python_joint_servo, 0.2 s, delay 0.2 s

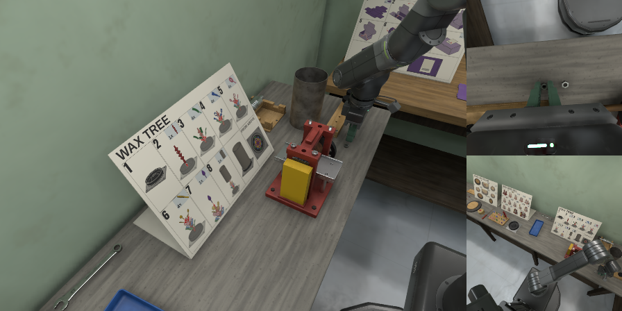R joints 44 55 78 0 47 -44, 414 -431 13, 0 0 -100, 0 100 0, 13. Torso joints 454. Camera 326 355 626, 42 -59 -69, -84 -54 -5
arm.servo_j([0.766, 0.965, 1.362, 0.004, 0.815, -0.772])
arm.gripper.move(0.013)
torso.move(0.454)

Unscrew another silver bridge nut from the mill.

arm.servo_j([0.766, 0.947, 1.366, 0.004, 0.829, -0.773])
arm.gripper.move(0.027)
